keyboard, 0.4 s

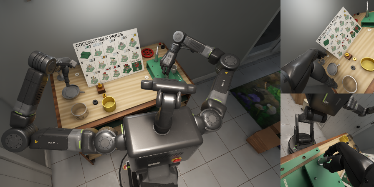R 187 829 723, 1 100 0, -61 1 -79, 15, tips 13 32 125, 24 62 126, 7 63 125, -10 40 66, -21 40 59. L -340 657 546, 0 100 0, 1 0 -100, 96, tips 15 12 123, 21 -106 124, 4 -106 125, -13 -107 122, -28 -104 102. Base. Camera 977, 1 83 55, 100 -1 0

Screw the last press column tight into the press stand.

R> d1 s1 e46 x15 thumb 1 11 -5 index -1 -7 -2 middle 0 -6 -3 ring 0 0 -4 little 1 1 -3 L> d1
